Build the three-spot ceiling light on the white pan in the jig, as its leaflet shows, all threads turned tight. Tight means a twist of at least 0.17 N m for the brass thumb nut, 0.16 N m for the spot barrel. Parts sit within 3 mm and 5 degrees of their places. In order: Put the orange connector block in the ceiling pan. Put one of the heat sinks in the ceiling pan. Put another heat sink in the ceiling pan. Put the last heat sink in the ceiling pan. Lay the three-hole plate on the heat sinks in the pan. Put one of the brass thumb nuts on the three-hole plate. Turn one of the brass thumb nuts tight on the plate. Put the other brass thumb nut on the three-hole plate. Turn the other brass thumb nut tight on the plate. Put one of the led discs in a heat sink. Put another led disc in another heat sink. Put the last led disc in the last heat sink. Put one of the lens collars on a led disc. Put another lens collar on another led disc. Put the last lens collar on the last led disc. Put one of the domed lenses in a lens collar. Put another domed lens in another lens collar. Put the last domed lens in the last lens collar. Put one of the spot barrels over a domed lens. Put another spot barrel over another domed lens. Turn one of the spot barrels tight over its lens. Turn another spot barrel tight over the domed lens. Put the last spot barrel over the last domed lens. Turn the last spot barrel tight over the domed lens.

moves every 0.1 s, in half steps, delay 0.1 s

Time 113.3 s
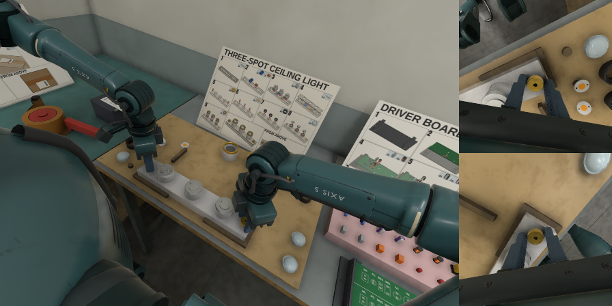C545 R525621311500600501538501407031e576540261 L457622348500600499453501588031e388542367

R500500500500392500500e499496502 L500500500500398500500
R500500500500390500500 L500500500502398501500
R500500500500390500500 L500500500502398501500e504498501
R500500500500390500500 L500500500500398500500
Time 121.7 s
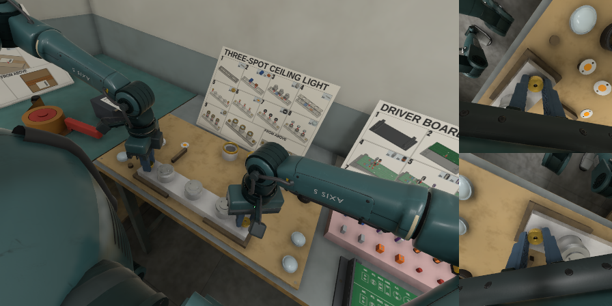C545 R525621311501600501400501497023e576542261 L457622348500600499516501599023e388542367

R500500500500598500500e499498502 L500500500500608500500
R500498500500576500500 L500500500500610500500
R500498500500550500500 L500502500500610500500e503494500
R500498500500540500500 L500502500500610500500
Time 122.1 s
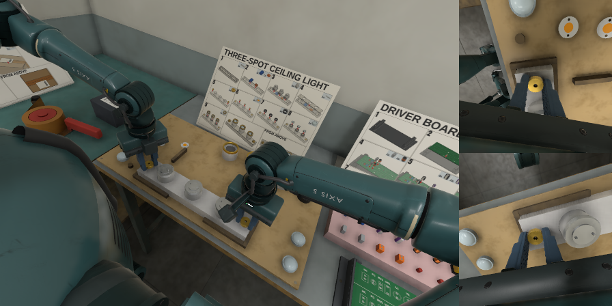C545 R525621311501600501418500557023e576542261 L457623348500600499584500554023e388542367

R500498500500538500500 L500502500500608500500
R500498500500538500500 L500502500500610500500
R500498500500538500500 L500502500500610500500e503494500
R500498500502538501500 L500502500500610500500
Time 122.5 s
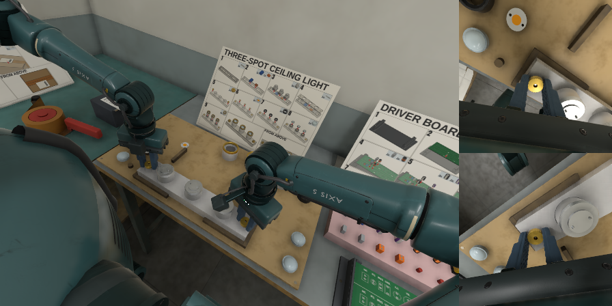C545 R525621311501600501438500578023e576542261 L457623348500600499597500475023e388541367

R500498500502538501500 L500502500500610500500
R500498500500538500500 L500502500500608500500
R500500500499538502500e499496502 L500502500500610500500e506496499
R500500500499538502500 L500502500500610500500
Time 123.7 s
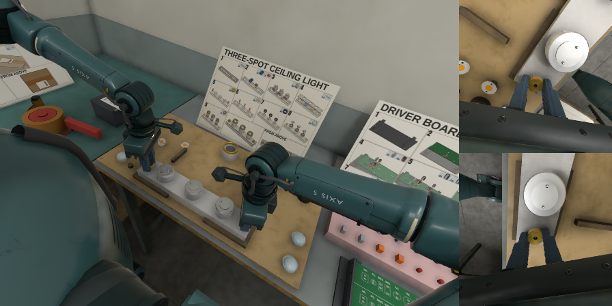C545 R525621311501600501515499599022e576543261 L457623348500600499487499401023e388540367

R500500500500514500500
R500500500500494500500 L500500500500500500500
hold
hold
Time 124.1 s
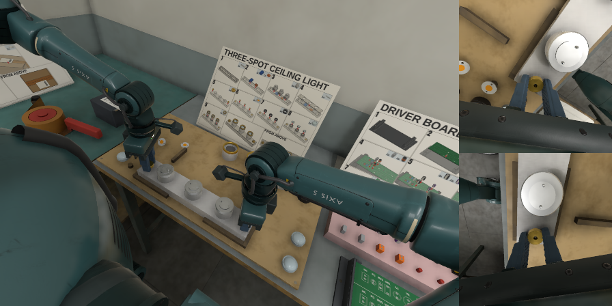C545 R525621311501600501517499599022e576544261 L457623348500600499487499401023e388540367

hold
hold
L500500500500458500508
L500500500500418500500
L500500500500406500500
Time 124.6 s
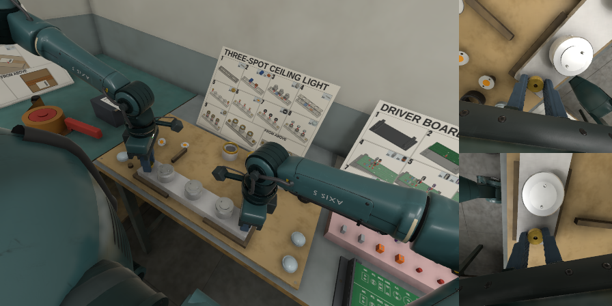C545 R525621311501600501516499599022e576544261 L457623348500600499509499400030e388541367

R500500500500500500500 L500500500500406500500e500498500
L500500500500404500500
L500500500500404500500
L500500500500404500500e500500500
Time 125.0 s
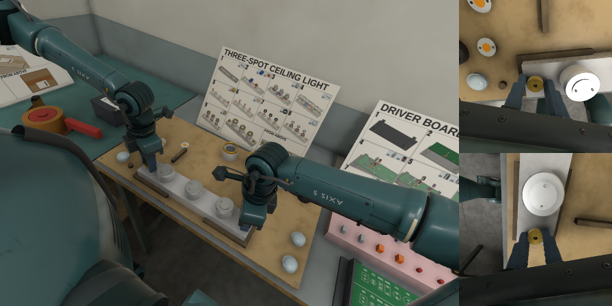C545 R525621311501600501516499599022e576544261 L457623348500600499573499431031e388541367

L500500500500404500500
L500500500500404500500
L500500500500404500500
L500500500500404500500e500498500
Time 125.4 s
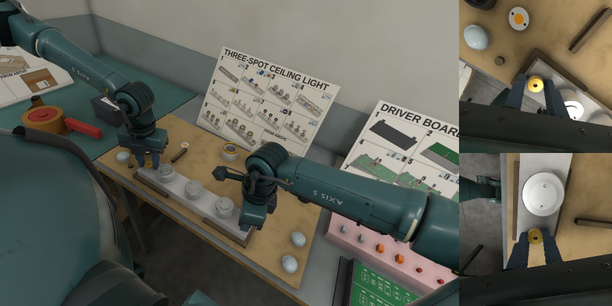C545 R525621311501600501516499599022e576544261 L457623348500600500600500498031e388542367

L500500500500404500500
L500500500500404500500
L500500500500406500500
L500500500500404500500e500498500
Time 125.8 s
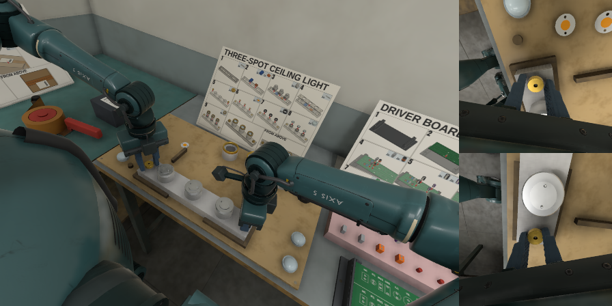C545 R525621311501600501516499599022e576544261 L457623348500600499576501565031e388542367

L500500500500418500469
L500500500501484498500
L500500500501554498500
L500500500500586500500
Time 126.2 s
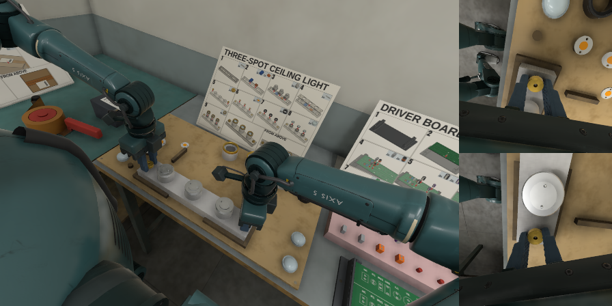C545 R525621311501600501516499599022e576544261 L457623348500600500552500585024e388542367

L500500500500592500500e503494500
L500500500500592500500
L500500500500592500500
L500500500500592500500
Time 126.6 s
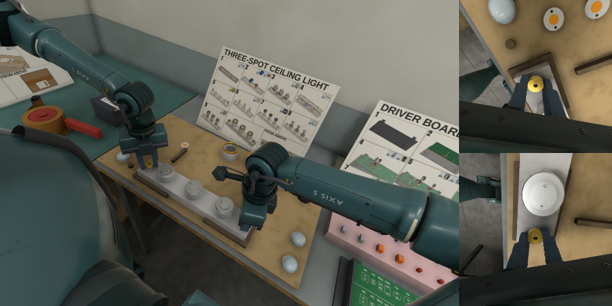C545 R525621311501600501516499599022e576544261 L457623348500600499595500533024e388542367

L500500500500588500500e503494500
L500500500500570500500
L500500500500548500500
L500500500500538500500
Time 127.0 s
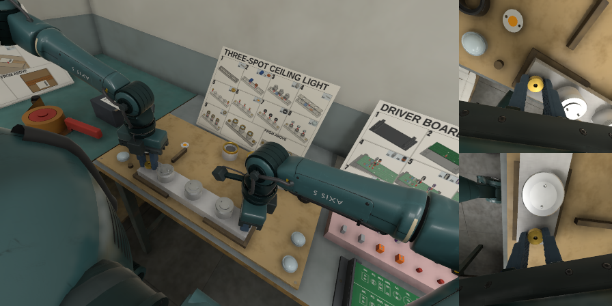C545 R525621311501600501516499599022e576544261 L457623348500600499597500475024e388541367

L500500500500538500500
L500500500500538500500
L500500500500538500500
L500500500500538500500
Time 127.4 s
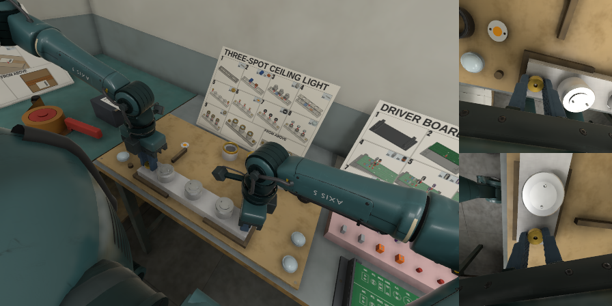C545 R525621311501600501516499599022e576544261 L457623348500600499585499448024e388542367

L500500500500538500500
L500500500500540500500e503494500
L500500500500538500500
L500500500500538500500
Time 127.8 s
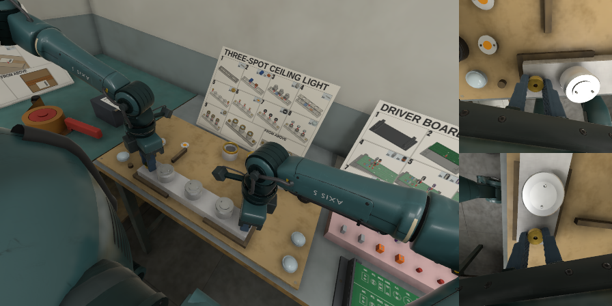C545 R525621311501600501516499599022e576544261 L457623348500600499567499425024e388541367

L500500500500538500500
L500500500500528500500
L500500500500518500500
L500500500500514500500
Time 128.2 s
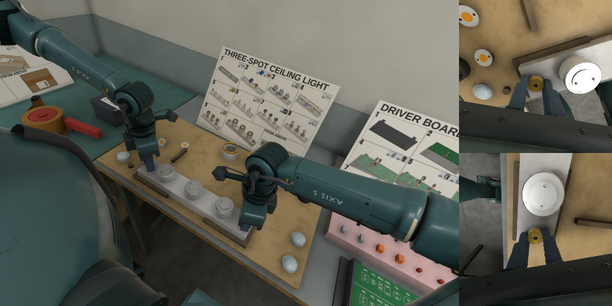C545 R525621311501600501516499599022e576544261 L457623348500600499548499412024e388541367

L500500500500498500500
hold
hold
hold
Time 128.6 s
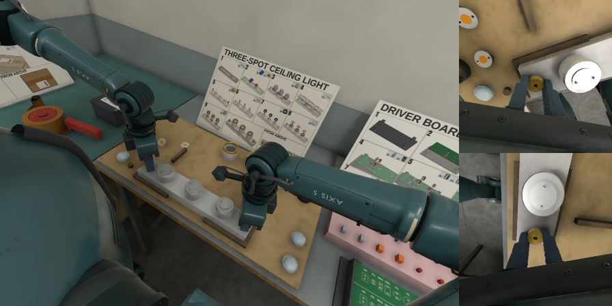C545 R525621311501600501516499599022e576544261 L457623348500600499547499412024e388541367

hold
R500500500500500500510 L500500500500498500510
R500500500500500500508 L500500500500498500507
hold
hold
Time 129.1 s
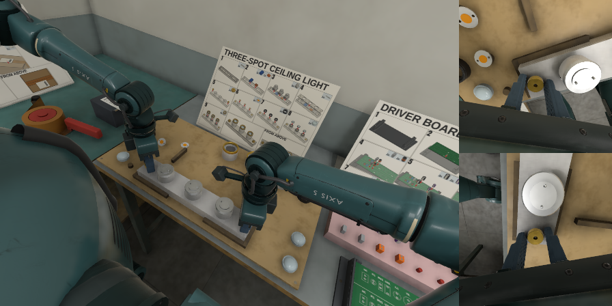C545 R525621311501600501516499599030e576544261 L457623348500600499548499412031e388541367

R500496500500498500500 L500496500
R500474500500492500500 L498478503500498500500
R502448501500480500527 L496460509500492500511
R506426505500448500500 L490464527500480500500
R514418508500416500500 L482480544500472500500
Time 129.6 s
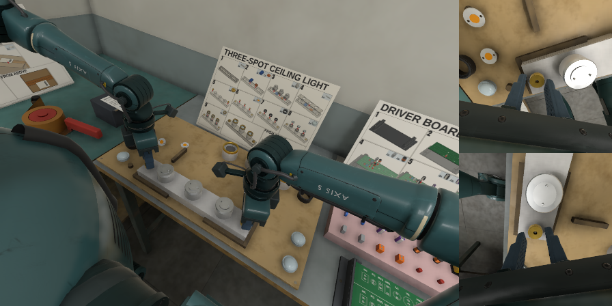C545 R525615311501600501509499600036e576541259 L456618349500600499550499413031e386539366

R524420515500402500500 L480494550500468500500
R532428521500398500500e499476484 L482502549500466500500
R541438525500396500500e500482487 L480508550500466500500
R547448527500396500500e499490492 L482512549500468500500
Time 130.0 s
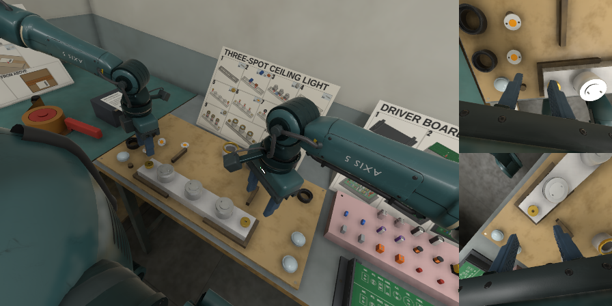C545 R530598314500600501443499582057e577535255 L452616359500600499569499428042e380539365

R550462530500396500500 L483522543500470500500
R555472533501396498500 L488528533500474500500
R557482534501398498500 L494520518502486501500
R558490536501396498500 L498506506
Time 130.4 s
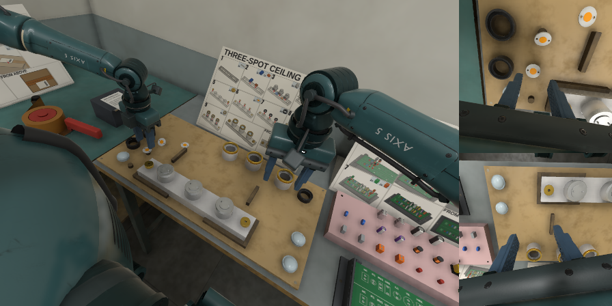C545 R541588321500600501402500517057e577535254 L449620369501600499584499445042e377542364

R558500536501396498500e499508512
R558510536500396500500e498506513
R557520534500396500500
R555528533501396498500
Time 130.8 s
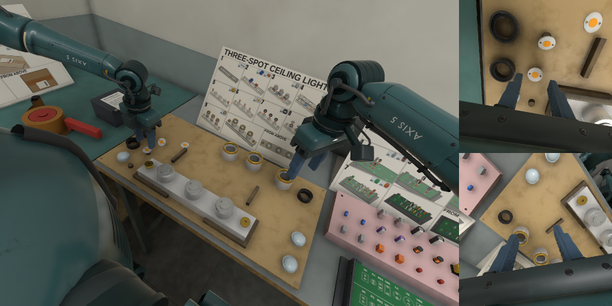C545 R554588329500600501418500442057e576537256 L449621369500600500585500447042e377542364

R550536530501398498500 L500500500
R547544527501398498500
R543556527501396498500
R538564523501396498500
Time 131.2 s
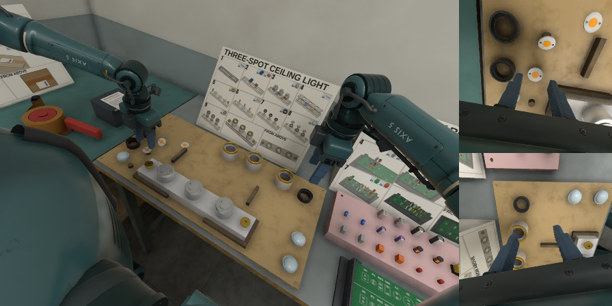C545 R565595335500600500483500401057e576542261 L449621369500600500585500447042e377542364

R530574517500396500500e496528515
R523578512500400500500
R513574510501416498500
R506564505501434498500
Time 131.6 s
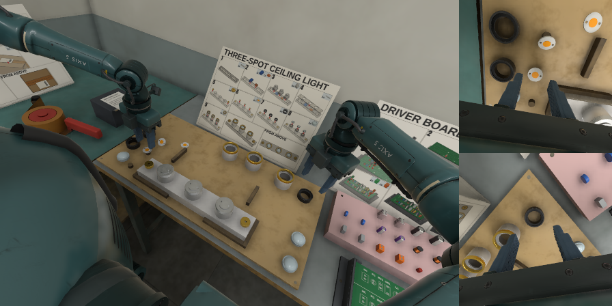C545 R572611340500600500557500418057e575549265 L449621369500600500585500447042e377542364

R502536501500462500500
R500510500500488500500
hold
hold
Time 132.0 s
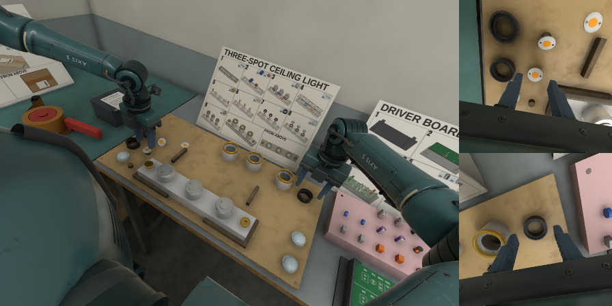C545 R573620340500600500580500440057e575553266 L449621369500600500585500447042e377542364

L500518500
L500534500
L498534499e508508503
L500526500
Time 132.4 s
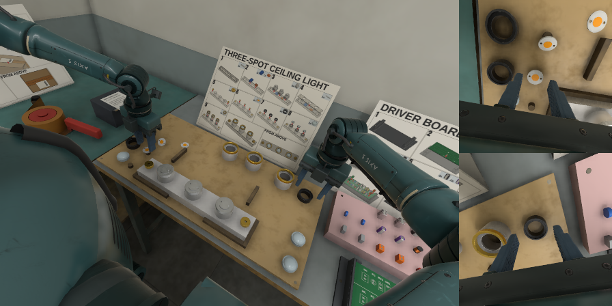C545 R573620340500600500580500440057e575553266 L449625369500600499585500447042e378544365

L502514501
hold
hold
L500500500500500500460
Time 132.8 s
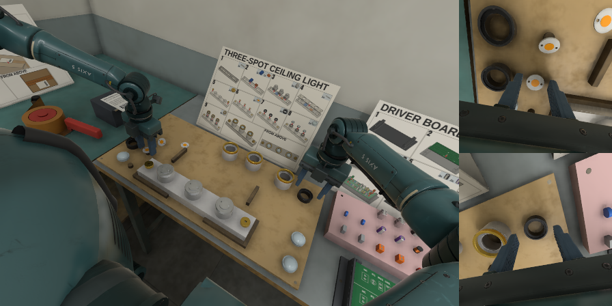C545 R573620340500600500580500440057e575554266 L449628369500600500585500447042e379545365

L500500500500500500460
L500502500500500500461
hold
hold
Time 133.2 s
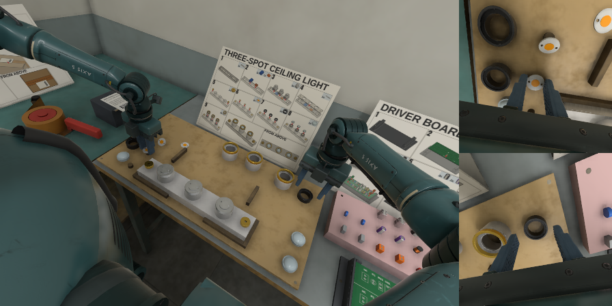C545 R573620340500600500580500440057e575554266 L449628369500600500585500447027e379545365

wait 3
L501480496
L507456488
L524444471500498500500
L541444448498496499500
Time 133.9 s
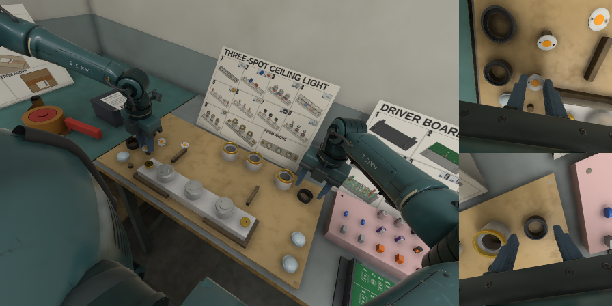C545 R573620340500600500580500440057e575554266 L449624368500600500585500447027e378543365

L550446435500496500500
L555452429500496500500e558464508
L558464426500496500500
L558474426498496499500
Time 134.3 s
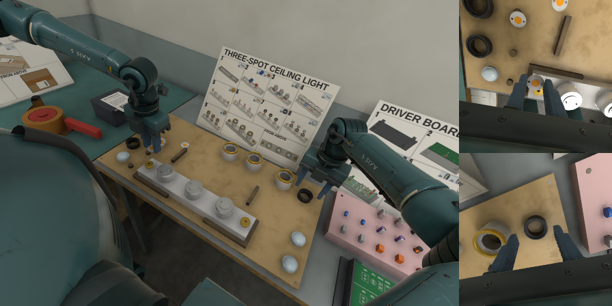C545 R573620340500600500580500440057e575554266 L459612355500600500586500449027e387536366

L545492439498496499500
L532506457
L517508477
L505504494
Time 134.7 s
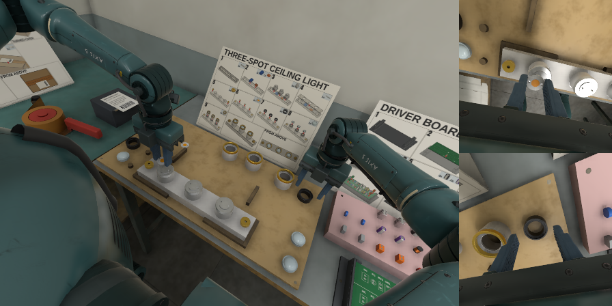C545 R573620340500600500580500440057e575553266 L469610341500600500587500452027e401534367

hold
hold
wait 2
L500500503
hold
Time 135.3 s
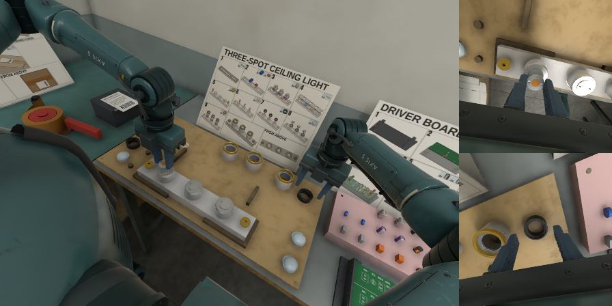C545 R573620340500600500580500440057e575553266 L470610340501600499587499451027e402534367

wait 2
L500502500
L500506500
L500510500
L502510501
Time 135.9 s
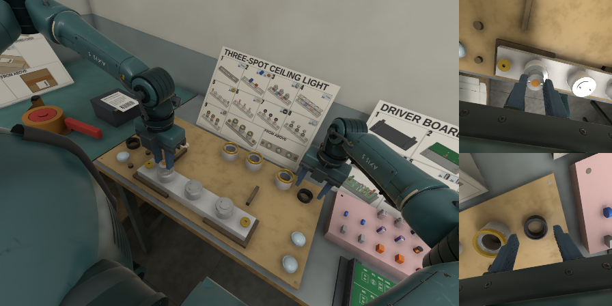C545 R573620340500600500580500440057e575553266 L470611341500600499587499451027e402535367

L502508501
L501508498
L500510497
L500510500
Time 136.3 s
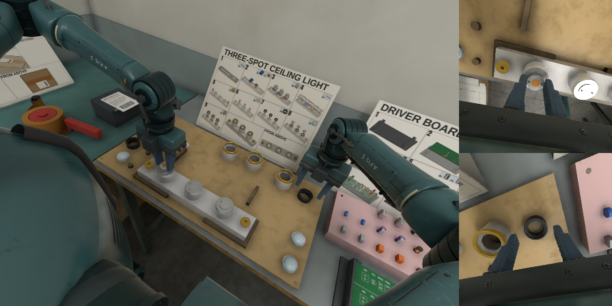C545 R573620340500600500580500440057e575553266 L470613341501600499587499452027e402535368

L499508502
L500508500
L500508500
hold
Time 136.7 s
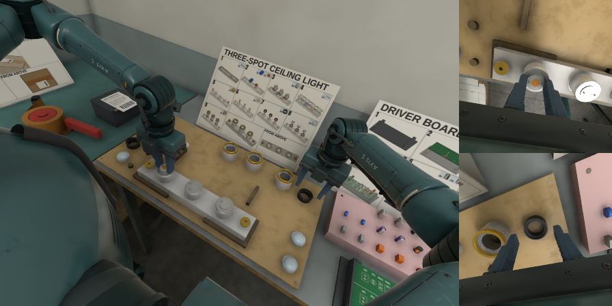C545 R573620340500600500580500440057e575553266 L470615341501600499587499451027e403536368

L500500500
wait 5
L500500500500500500510
L500500500500500500509
hold
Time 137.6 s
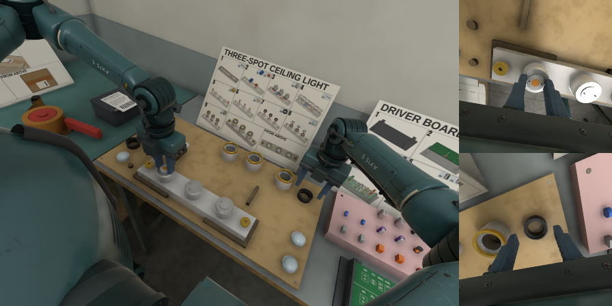C545 R573620340500600500580500440057e575553266 L470615341501600499587499451033e403537368

hold
L499500502
L496486512506498499500
L490470527512496497506
L481472546520494493500
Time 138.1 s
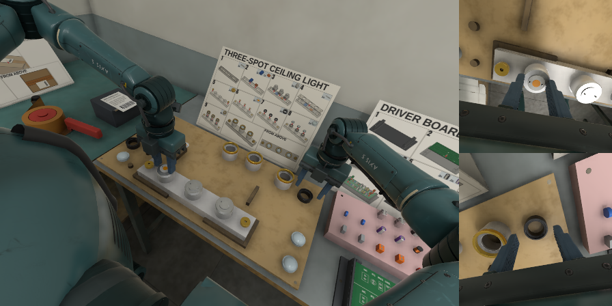C545 R573620340500600500580500440057e575553266 L470614342501600501588500452036e402536368

L474486565528492489500
L471500573531492488500
L470506570532492487500
L474512565532492487500
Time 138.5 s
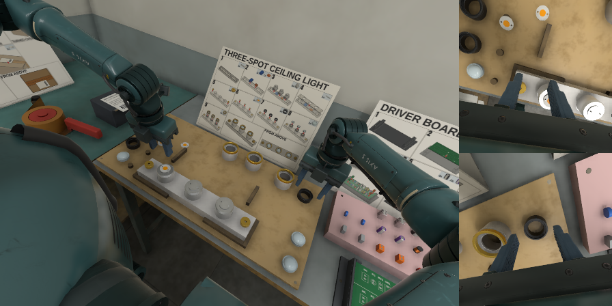C545 R573620340500600500580500440057e575553266 L465610355508598520590502457042e392534366

L474516565532492487500
L475526564532492487500
L475534561531492485500
L480540547527494487500
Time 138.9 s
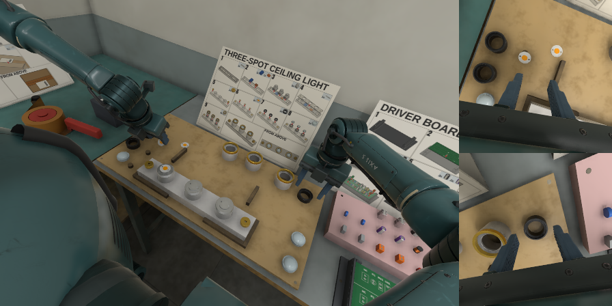C545 R573620340500600500580500440057e575553266 L459614369516589543593501463042e383538365

L486544532523496489500e496534502
L494532518515496494500
hold
hold
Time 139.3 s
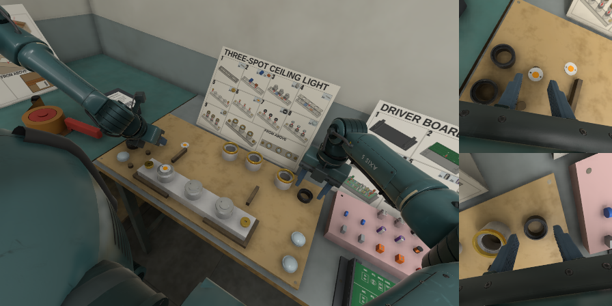C545 R573620340500600500580500440057e575554266 L456623377521579558594499467042e380545366

hold
L506510515500502500500
L511520528
L507526520
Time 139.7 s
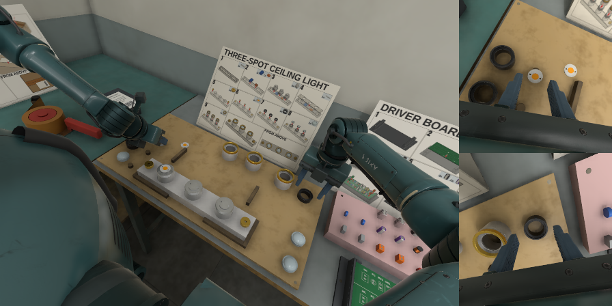C545 R573620340500600500580500440057e575554266 L457623378521579558594499466042e381545366

L502526507
L499518502
hold
hold
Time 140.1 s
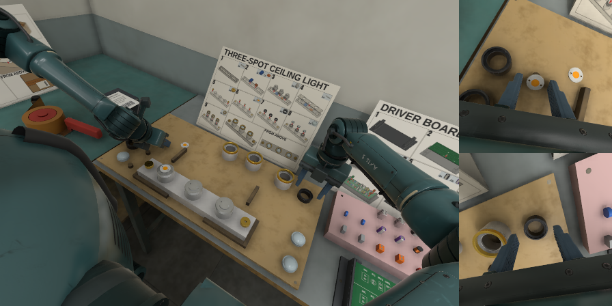C545 R573620340500600500580500440057e575554266 L458629381521579558594499466042e383548367

L500500500500500500460
L500500500500500500460
L500500500500500500460
hold
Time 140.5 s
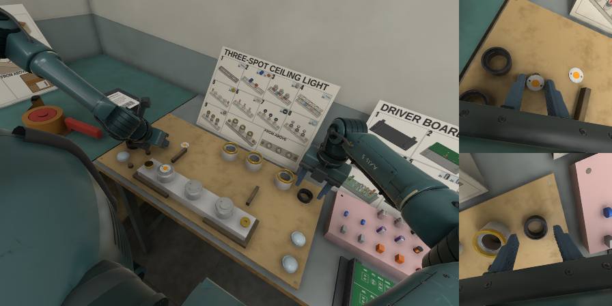C545 R573620340500600500580500440057e575554266 L458629381521579558594499466028e383548367

hold
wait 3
L504480495497500500500
L509460484494500501500
L525454463488500503500
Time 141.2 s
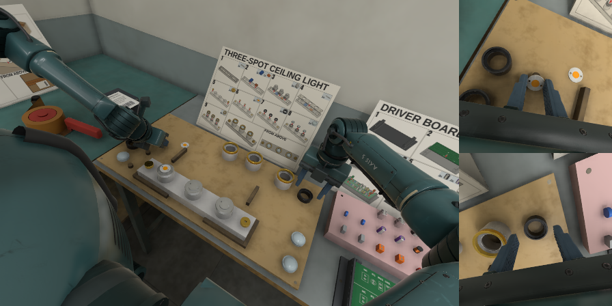C545 R573620340500600500580500440057e575554266 L458627381521579557594499466027e382547366

L541458438478498506500
L551462424471498509500e566460509
L553466418470498510500
L555470416467496511500
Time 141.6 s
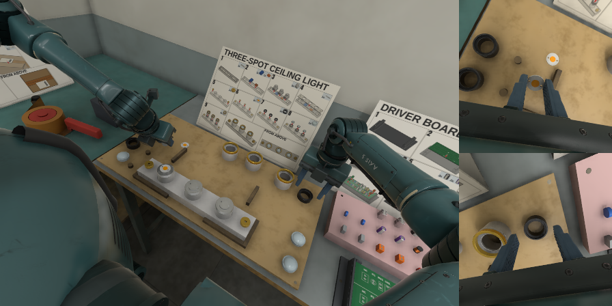C545 R573620340500600500580500440057e575553266 L466617368517588545594498467027e391540367

L556474414466496509500
L556476414466498509500
L554480413467498511500
L554482413470498510500
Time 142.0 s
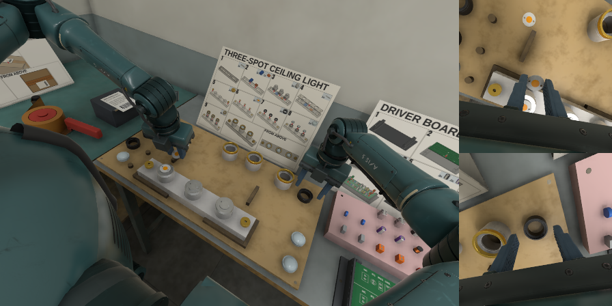C545 R573620340500600500580500440057e575553266 L478611350509597523595499470027e407536368

L555488416471498509500e574502488
L543500432478498506500
L531510451485498504500
L516510475492500501500
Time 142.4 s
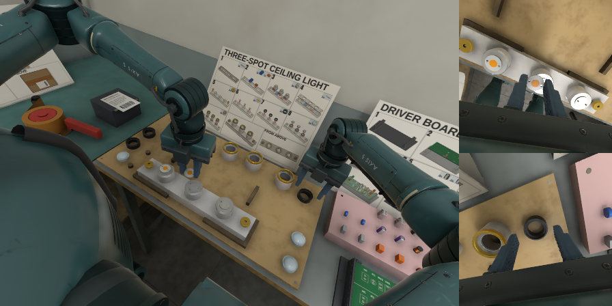C545 R573620340500600500580500440057e575554266 L488609332501600503596500472027e423536365

hold
L500500500
hold
hold
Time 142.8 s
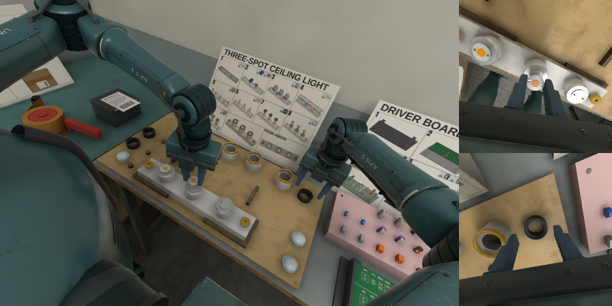C545 R573620340500600500580500440057e575554266 L490610329500600499596499472027e426538365

L500504500
L500508500
L500510500
L500510503500498500500
L500510503
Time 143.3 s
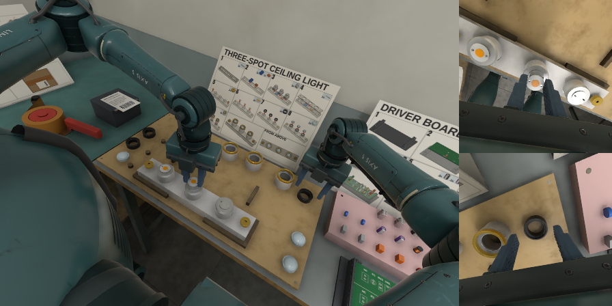C545 R573620340500600500580500440057e575554266 L490611329500600499596500472027e426539365

L500510500
L500508500
L500508500
L500510500
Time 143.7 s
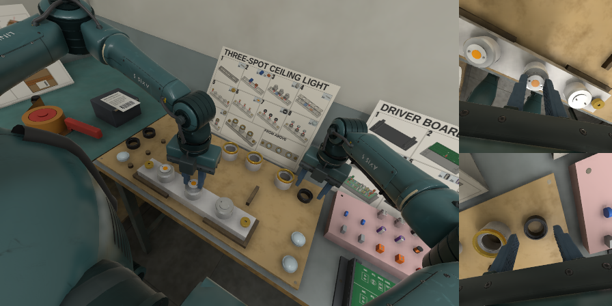C545 R573620340500600500580500440057e575554266 L491613329500600499596499473027e426540365

L500510500
hold
hold
L500502500500500500510
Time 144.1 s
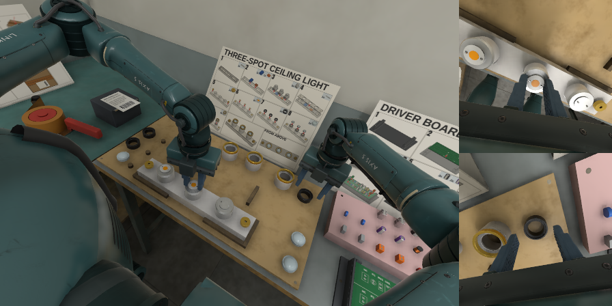C545 R573620340500600500580500440057e575554266 L491615329500600499596500473027e427541365

hold
hold
hold
L499496502
